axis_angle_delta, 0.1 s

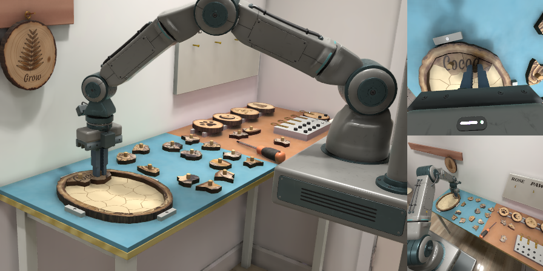R 634 269 811, 0 0 -100, -16 -99 0, 9. Base. Camera -277 1208 1331, 51 -80 -30, -83 -55 6

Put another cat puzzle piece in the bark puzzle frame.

position: 0.0 0.0 0.0; gripper: 2.8
base: 0.0 0.0 0.0
